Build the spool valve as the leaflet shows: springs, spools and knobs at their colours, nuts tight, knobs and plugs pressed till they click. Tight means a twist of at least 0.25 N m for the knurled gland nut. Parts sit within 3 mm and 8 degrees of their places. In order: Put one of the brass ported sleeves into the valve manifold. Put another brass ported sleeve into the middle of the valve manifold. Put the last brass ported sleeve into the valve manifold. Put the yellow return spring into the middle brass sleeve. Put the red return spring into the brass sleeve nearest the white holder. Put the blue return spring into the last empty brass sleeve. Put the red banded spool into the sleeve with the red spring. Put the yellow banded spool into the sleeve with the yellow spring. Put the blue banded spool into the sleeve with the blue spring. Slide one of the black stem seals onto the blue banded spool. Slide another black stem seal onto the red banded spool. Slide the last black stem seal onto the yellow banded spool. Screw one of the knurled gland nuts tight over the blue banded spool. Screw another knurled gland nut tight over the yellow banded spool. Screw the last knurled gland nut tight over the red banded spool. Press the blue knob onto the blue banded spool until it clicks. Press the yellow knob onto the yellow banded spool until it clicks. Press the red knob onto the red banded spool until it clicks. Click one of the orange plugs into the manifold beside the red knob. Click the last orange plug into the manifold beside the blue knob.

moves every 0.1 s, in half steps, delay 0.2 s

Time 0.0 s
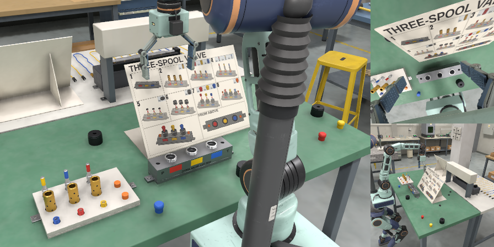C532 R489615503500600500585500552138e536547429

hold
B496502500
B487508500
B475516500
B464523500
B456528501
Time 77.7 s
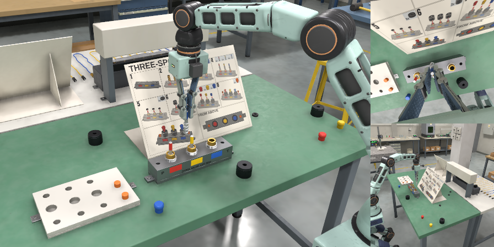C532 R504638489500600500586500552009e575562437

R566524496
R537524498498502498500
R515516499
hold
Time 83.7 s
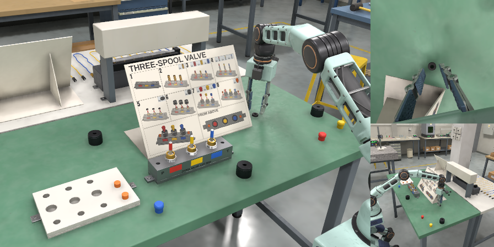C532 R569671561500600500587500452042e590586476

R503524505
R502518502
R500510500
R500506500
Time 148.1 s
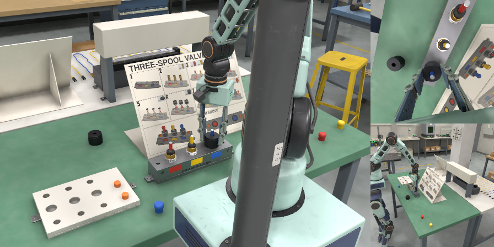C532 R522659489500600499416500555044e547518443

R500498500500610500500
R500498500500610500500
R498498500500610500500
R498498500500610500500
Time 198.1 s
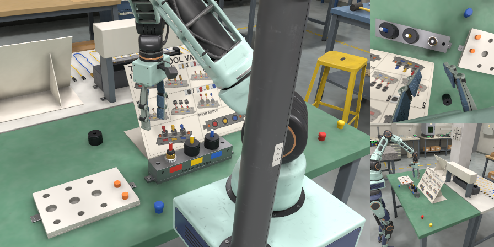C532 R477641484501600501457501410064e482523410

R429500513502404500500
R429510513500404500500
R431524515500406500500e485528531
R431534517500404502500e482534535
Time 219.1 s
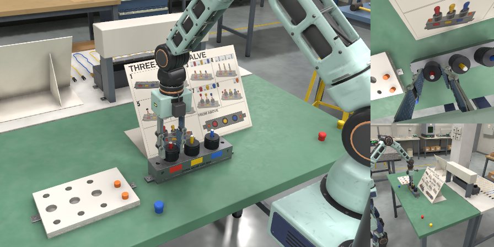C532 R492659471500600500591500542044e534526425

R500500498500610500500
R500500498500610500500
R500500498500610500500
R500500500500608500500
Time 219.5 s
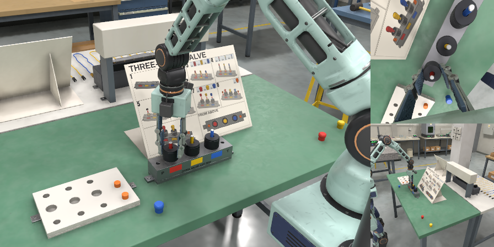C532 R492659471500600500592500461044e529527419

R500500500500610500500
R500500500498612500500
R500500500498610500500
R500500500498610500500
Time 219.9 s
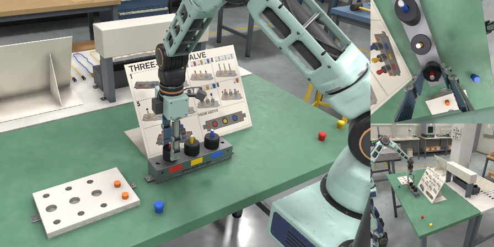C532 R492659471500600500533500406044e523529413

R500502500498610500500
R500502500498602500500e470524471
R500502500500564500500
R500500500500524500500
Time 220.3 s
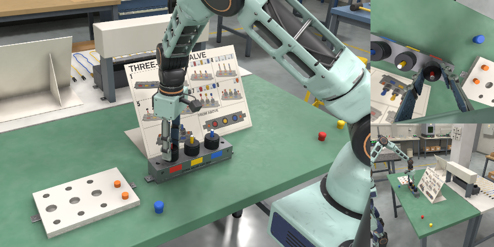C532 R492659471500600500444500417044e515535405

hold
hold
R500500500500498500511
hold
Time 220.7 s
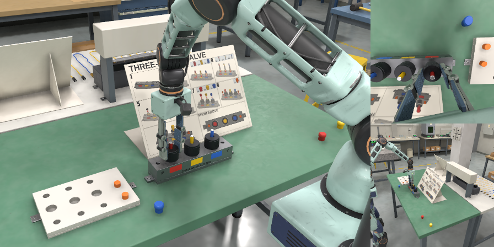C532 R492659471500600500429500430044e514535404

hold
hold
R500500500500492500500
R500500500500454500500
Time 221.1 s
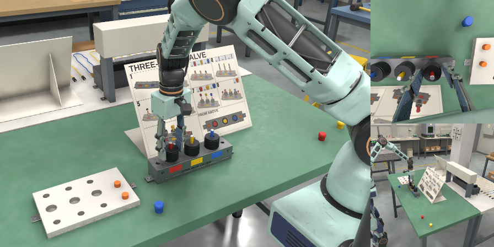C532 R492659471500600500429500429055e514535404

R500500500500412500500
R500500500500394500500
R500500500502390500500
R500500500502388500500
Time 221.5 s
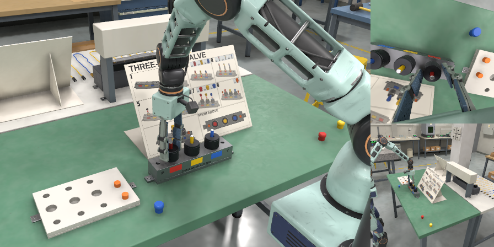C532 R492659470500600500457500410055e517533407

R500500500500388500500
R500500502500388498500
R500500502502392500500
R500500500500392500500
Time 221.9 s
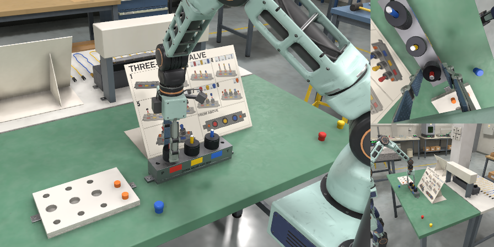C532 R492659470500600500539500408055e523529413

R502498498500388500500
R500498500500388500500
R500500500500390500500
R500500500500390500500
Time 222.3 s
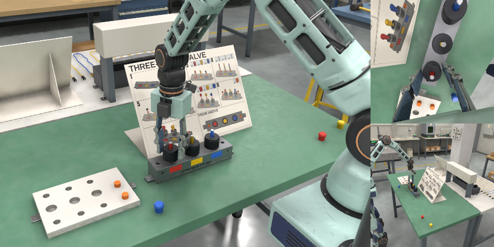C532 R492659470500600500597500477055e530526421

R500500500500390500500
R500500500502388500500
R500500500502390500500
R500500500500390500500
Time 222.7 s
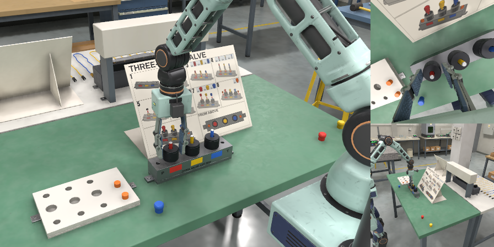C532 R492659470500600500588500548055e535526426

R500500500500390498500
R500502500500390498500
R500500500500390500500
R500500500500390500500
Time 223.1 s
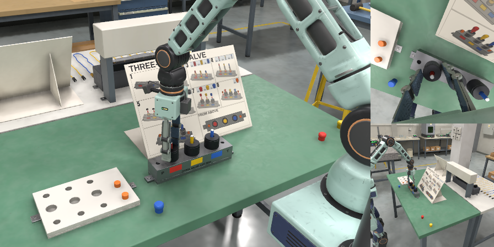C532 R492659470500600500523500597055e540526432

R500500500500390500500
R500500500500390500500
R500500500500390500500
R500500500500388500500
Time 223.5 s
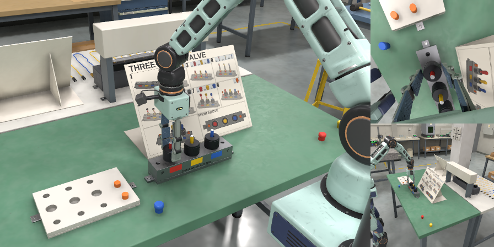C532 R492659470500600499444500583055e546527439

R500502500500390500500
R500502500500390500500
R500500500502388500500
R500500498500390500500
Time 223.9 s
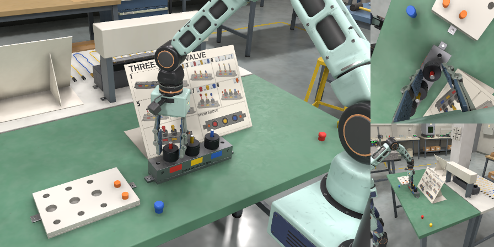C532 R492659470500600499401500514055e552530445

R502500498500398500500
R500500502500436500500
R500500502500478500500
hold
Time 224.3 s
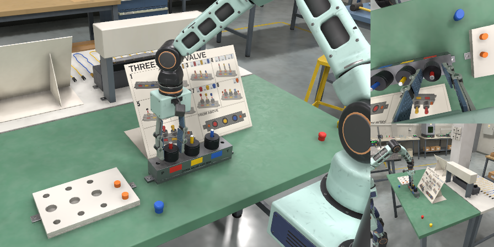C532 R492659470500600500423500437055e557534451

R500502500500502500460
R502502500500502500460
R500500498500500500460
R500500500500500500460
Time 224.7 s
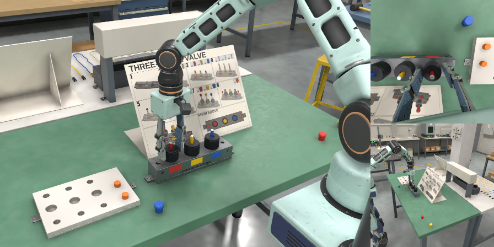C532 R492659470500600500429500430053e558534451

R500500500500508500490
R500500500500546500490
R500500498500588500490
R500500498500606500500
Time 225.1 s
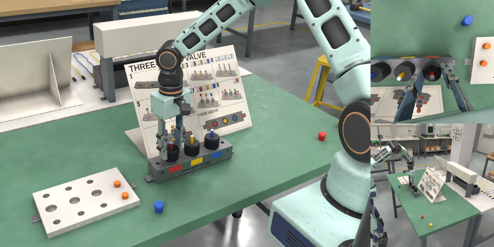C532 R492659470500600500427500431044e558534451

R500500498500610500500
R500500498500610500500
R500500498500612500500
R500500500500610502500
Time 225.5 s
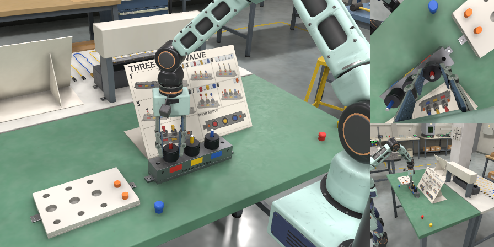C532 R492659470500600500400500497044e553531446

R500500500500610502500
R500498500500612500500
R500498500500610500500
R500498500500610500500
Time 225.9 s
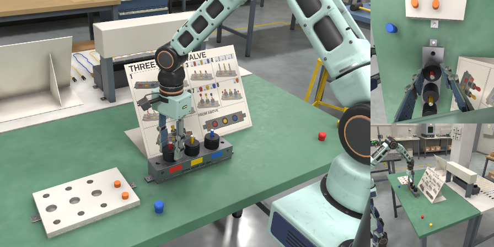C532 R492659470500600499440500580044e546527439

R500498500500610500500
R500498500500610500500e470496467
R500498500498612500500
R500498500498610502500
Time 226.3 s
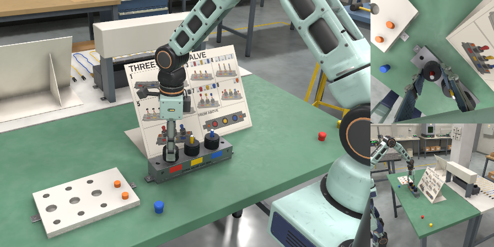C532 R492659470500600500508500600044e542526434

R500498500500610502500
R500498500500612502500
R500498500498610500500
R500498500498610500500
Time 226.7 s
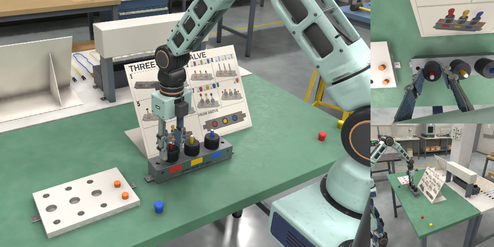C532 R492660470499600500580500560044e536526427

R500498500500610502500
R502498500500610500500
R502498500500610500500
R502498500500610500500
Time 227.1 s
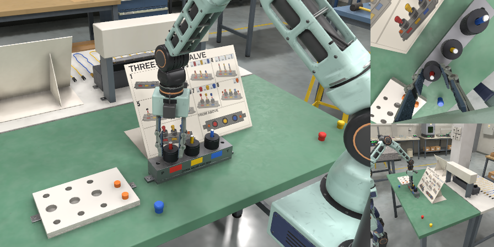C532 R492660470500600500596500472044e529527420

R502498500500610500500
R502498500500612500500
R502498500500612500500e467518464
R502498500498610500500
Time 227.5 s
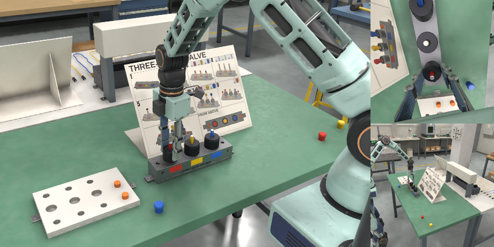C532 R492660470500600500552500415044e524529415

R502498498498612498500
R502500498498610498500
R502500498498602500500
R502500498500566500500
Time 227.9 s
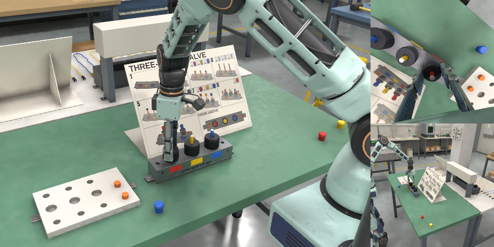C532 R492660471500600500471500404044e518533408

hold
hold
hold
R502500498498500500511
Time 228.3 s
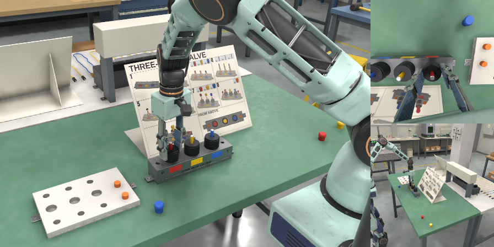C532 R492660471500600500429500430044e515535405

hold
hold
hold
R500500500500474500500
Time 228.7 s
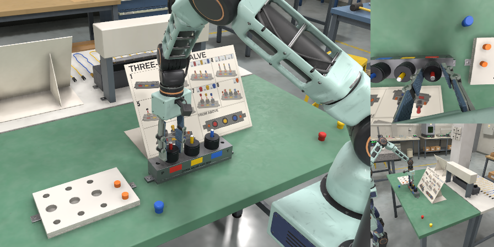C532 R492660470500600500429500430055e515535405

R500500500502430500500
R500500500502400500500
R500498500500390498500
R500498502500388498500
